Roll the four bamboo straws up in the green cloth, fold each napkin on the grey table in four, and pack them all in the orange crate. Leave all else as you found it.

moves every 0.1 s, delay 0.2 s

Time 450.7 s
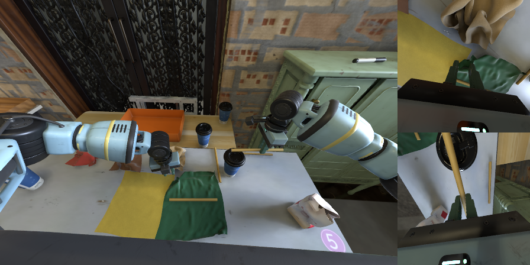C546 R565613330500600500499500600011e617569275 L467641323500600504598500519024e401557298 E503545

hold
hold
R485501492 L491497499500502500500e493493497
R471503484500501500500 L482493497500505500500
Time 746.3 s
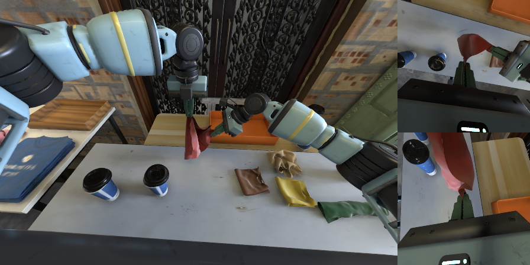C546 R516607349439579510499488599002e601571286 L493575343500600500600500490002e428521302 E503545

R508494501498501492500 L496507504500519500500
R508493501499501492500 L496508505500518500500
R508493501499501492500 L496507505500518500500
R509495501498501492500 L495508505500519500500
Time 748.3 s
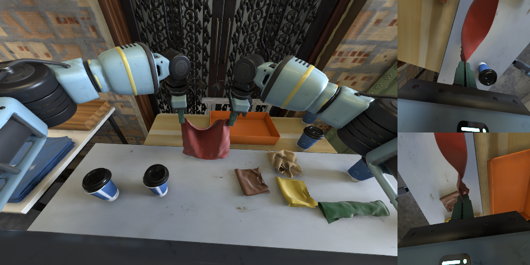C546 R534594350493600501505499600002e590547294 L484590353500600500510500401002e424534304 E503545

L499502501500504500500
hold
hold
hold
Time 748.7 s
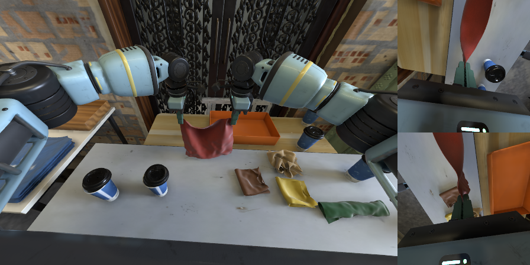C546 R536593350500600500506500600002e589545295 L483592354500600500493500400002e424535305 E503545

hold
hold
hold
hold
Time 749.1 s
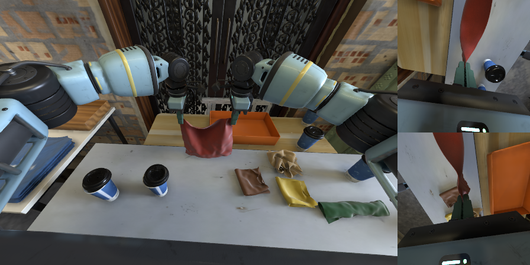C546 R536593350500600500506500600002e589545295 L483592354500600500493500400002e424535305 E503545

hold
hold
hold
hold
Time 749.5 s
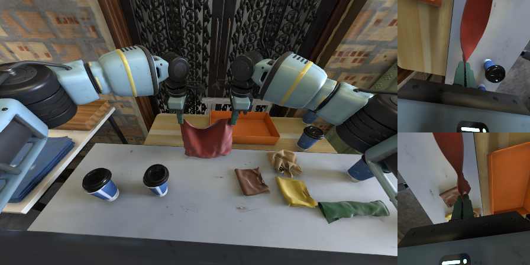C546 R536593350500600500506500600002e589545295 L483592354500600500493500400002e424535305 E503545

hold
hold
hold
hold
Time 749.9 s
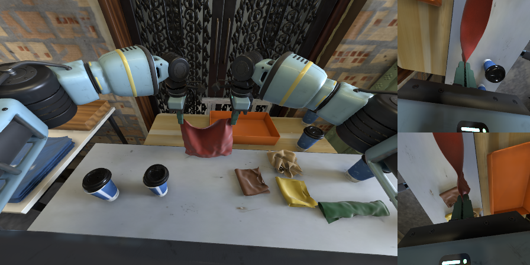C546 R536593350500600500506500600002e589545295 L483592354500600500493500400002e424535305 E503545

hold
hold
hold
R502503501 L498504501
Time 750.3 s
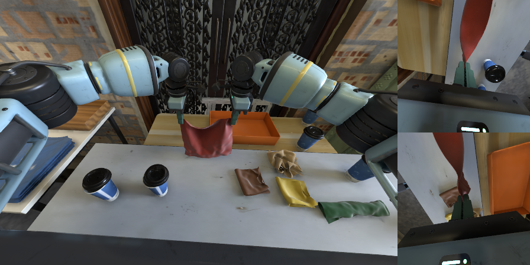C546 R536593350500600500506500600002e589545295 L483592354500600500493500400002e424535305 E503545

R504507501 L495507501
R505509501 L494509501
R504510500 L494510500
R504515497 L495515497
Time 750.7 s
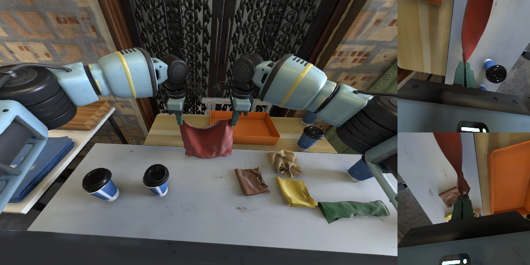C546 R537594351500600500506500600002e589546294 L482594355500600500493500400002e423536305 E503545

R503521491 L497521492
R501526481 L498526481
R499530472e518512492 L498529471e483507496
R498530465 L497529464
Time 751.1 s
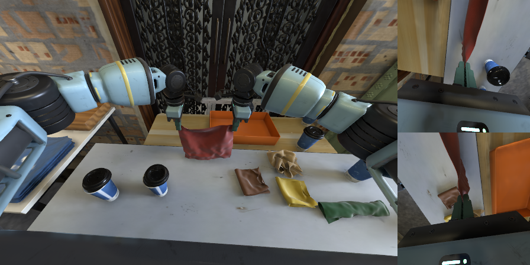C546 R538602348500600500506500600002e592550293 L480602352500600500494500400002e420539304 E503545

R497528462500500500500 L498528461
R498525467 L498525466
R499518475 L499518474
R499516479 L499515478
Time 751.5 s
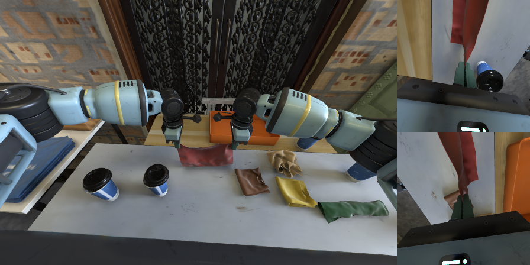C546 R537615333500600500506500600002e600556290 L479615337500600500493500400002e412543303 E503545

R499516479 L499515478e494503498
R499515478 L498514478e494503498
R499514477 L498514477e494504498
R499515477 L499514477
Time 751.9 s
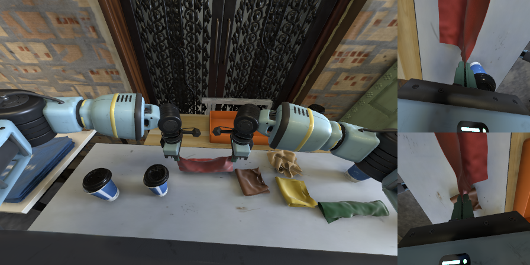C546 R537622323500600500506500600002e604560287 L478621327500600500494500400002e409546302 E503545

R499514478 L499514477499500500500
R499513478 L499513478
R498512478 L499512478
R498511479500500499500e503504498 L499511478
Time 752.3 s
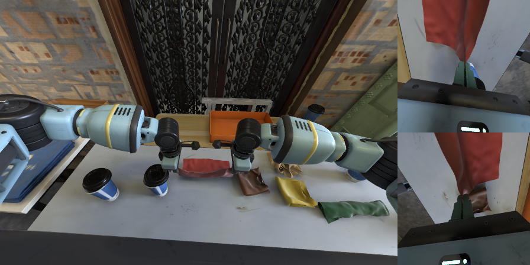C546 R536628313499600500506500600002e607564284 L478627317500600500494500400002e406548301 E503545

R499511481e502503498 L498510480
R500507488 L499506488
hold
L500501499
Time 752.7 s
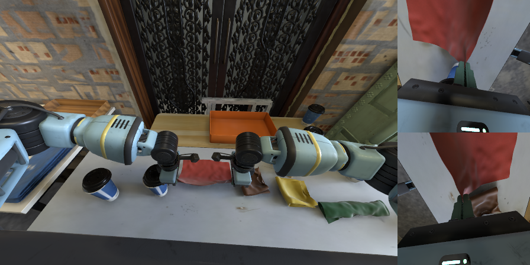C546 R535632305500600500506500600002e609566283 L477632309500600500494500400002e405551300 E503545

hold
L500500500
hold
hold
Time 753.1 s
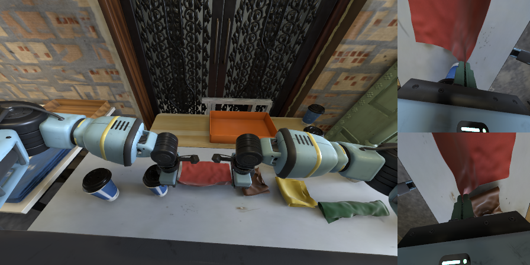C546 R535633304500600500506500600002e609567282 L477632308500600500494500400002e405551300 E503545

hold
R503501509496500500500 L502501511497500499500
R506502520493500501500 L504501523493500500500
R505502531493500501500 L503502533493500500500e513502505
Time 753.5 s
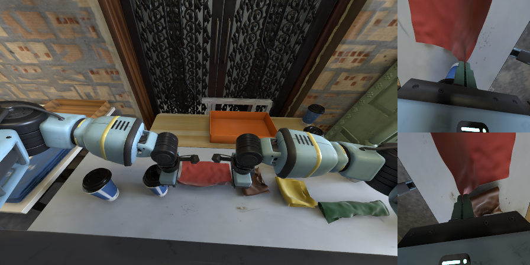C546 R536633305500600499506501600002e609567283 L477632309500600499494499400002e405551300 E503545

R502504538495500500500 L502504539495500500500e515503506
R500508540496500500500 L500510540496500500500e518508506
R500515538496500500500 L500516538496500501500
R501521534497500500500 L501521536497500500500
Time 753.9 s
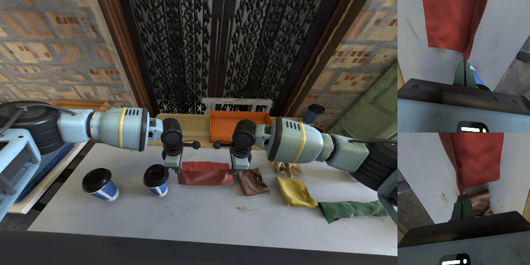C546 R537634316500600491506509599002e604566285 L478633321500600491494491401002e410552302 E503545

R502527530497500500500 L501526531497500500500
R501529524497500500500 L500529525497500500500
R500528518498500500500 L500529518498500501500
R500519510499500500500 L500519510
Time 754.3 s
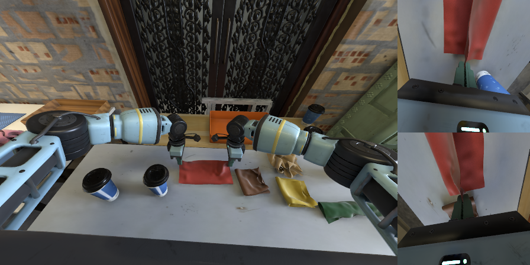C546 R538644333500599484506516598002e594571289 L479643338500599483494483402002e420560304 E503545

hold
hold
hold
hold
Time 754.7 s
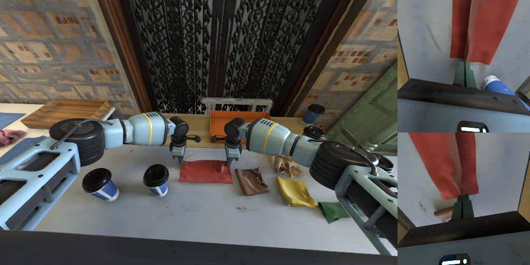C546 R538650337500598482505518598002e587575291 L479649342499598482494482402002e426566304 E503545

hold
L500500501
hold
hold
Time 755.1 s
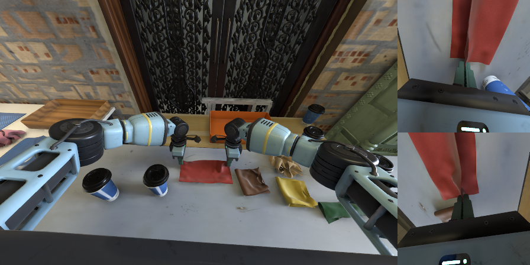C546 R538650337500598482505518598002e587575291 L479649342499598482494482402002e426566304 E503545

L500501500
hold
hold
R502508503499500500500 L500507501499501500500
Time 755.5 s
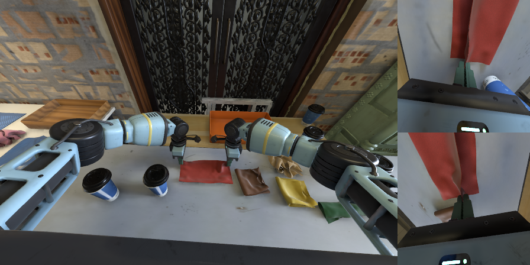C546 R538650337500598482506518598002e587575291 L479650342499598482494482402002e426566304 E503545

R503515505498500501500 L501515502498501500500
R502519506498500501500 L501519503498500500500
R502517506499500500500 L501516503498500500500
R502510504499500500500 L500510502
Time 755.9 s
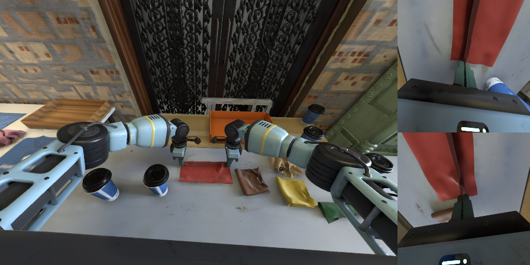C546 R539654338499598480505520598002e585576291 L479654342499598480493480402002e428569304 E503545

R501504501
hold
hold
R500500502500500500514 L500500501500500501508
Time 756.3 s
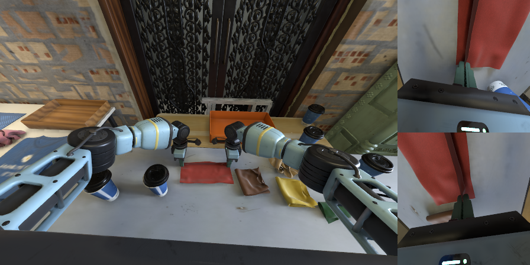C546 R539658339499598479505521598002e581579291 L479657343499598479493479402002e432572303 E503545

R500500503500500500516 L500500503500500501516
R500500504 L500499504500500500500
R500499504 L500499504
R500495507 L500496507
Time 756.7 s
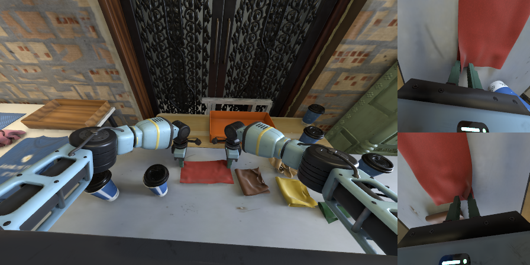C546 R539658340499598479505521598018e581579291 L479657344498598479493479402018e433572303 E503545

R501490510e494491504 L500491509
R502481510 L500481510e503487504
R502474506501500500500 L500474508501500500500
R506471498504500500500 L499473502504500500500
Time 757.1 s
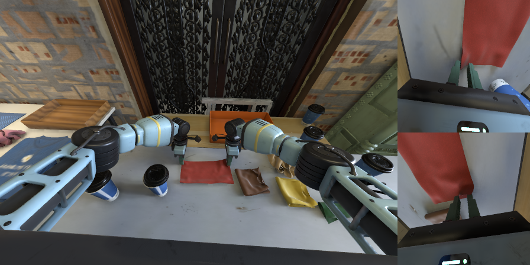C546 R540656343499598479505521598018e578577292 L479655346499598479493479402018e435572303 E503545

R511472491508500499500 L498477496508500500500
R513472486510500499500 L497477493510500499500
R515468483512500499500 L496474492512500499500
R514468483511500500500e541480485 L497475492511500499500e473475497
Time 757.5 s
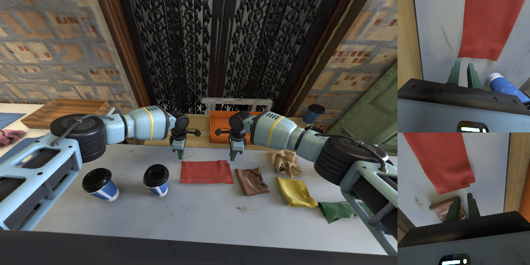C546 R543643342500599488505512599018e588571291 L479643347499599487493487401018e428563305 E503545

R508480490506500500500 L499485495506500499500
R502495497
L500502500
hold
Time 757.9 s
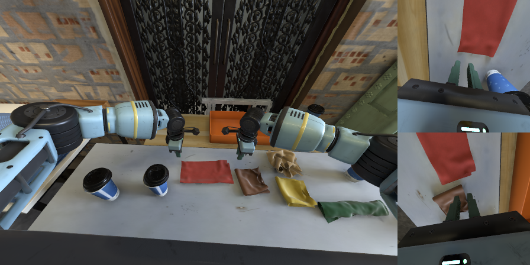C546 R547632337500600501506499600018e604564287 L478635345500600500493500400018e417555305 E503545

hold
hold
hold
R501500500 L500500500
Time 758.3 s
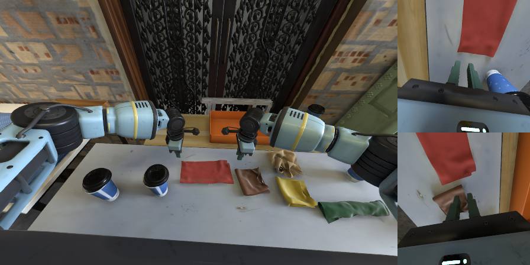C546 R547633337500600500506500600018e604564286 L478635345500600500493500400018e417555304 E503545

hold
hold
hold
hold
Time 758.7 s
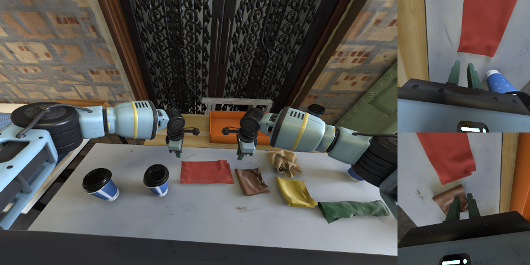C546 R548633336500600500506500600018e604564286 L478635345500600500493500400018e417555304 E503545

L499500500 B500499500
L497500500 B500497500
L495500500 B500495500
L494500500 B500494500
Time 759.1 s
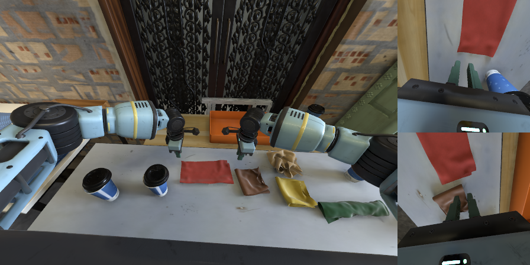C546 R548633336500600500506500600018e604564286 L477635345500600500493500400018e417555304 E503545

L492500500 B501492500
L489500500 B501490500
R500500500 L488500500 B501488500
L488500500 B500486500
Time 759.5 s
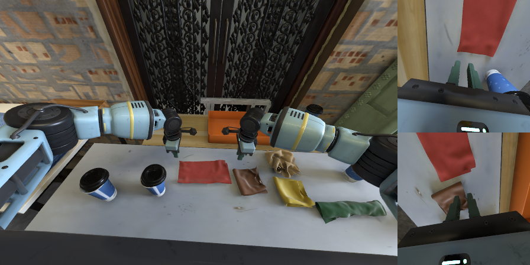C546 R548633337500600500506500600018e604564286 L474635345500600500493500400018e415555304 E503545

L487499500 B500485500
L485499499 B501485500
L484500500 B501485500
L484501501 B501484500
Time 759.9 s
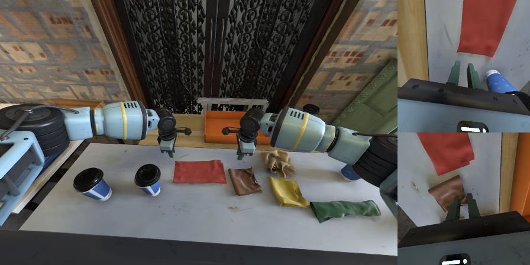C546 R547633336500600500506500600018e603564286 L468635345500600500493500400018e410554302 E503545

L484501500e489496496 B501484500
L485500499 B501485500
L486499500 B500486500
L486499501 B500486500
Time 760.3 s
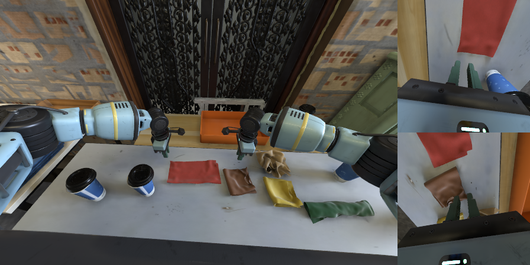C546 R548632336500600500506500600018e604564286 L462635345500600500493500400018e405553300 E503545

L487500500 B501487500
L490500500 B501489500
L491501500 B501491500
L492500500 B500492500
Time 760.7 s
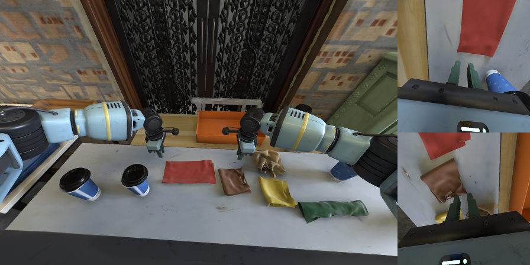C546 R547632336500600500506500600018e604564286 L456635345500600500493500400018e400553298 E503545

L494500500 B500494500
L496500500 B500496500
hold
hold
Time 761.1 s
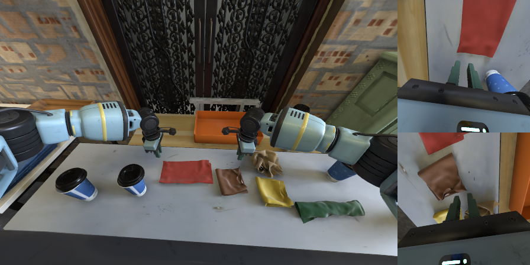C546 R548632336500600500506500600018e604564286 L453635345500600500493500400018e399553297 E503545

hold
hold
hold
R503499499 L502499499500493500500
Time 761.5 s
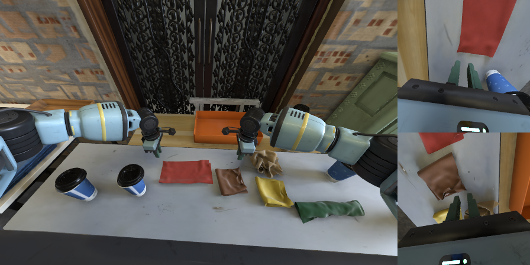C546 R548632336500600500506500600018e605564286 L453635345500600500493500400018e399553297 E503545

R505499498 L503497498500487500500
R507498498 L503496497500484500500
R507498497500500500505 L503496498500484500500
R507498497 L503497498500484500500
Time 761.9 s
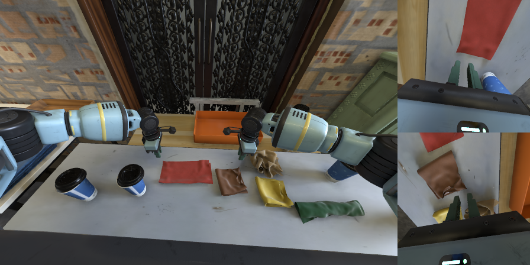C546 R549632336500600500506500600018e605564285 L453635344500600500503500400018e399553297 E503545

R507499498 L503497497500484500500
R506499498 L503496497500484500500
R506498498 L504496498500484500500e502495501
R507498498 L504497498500484500500
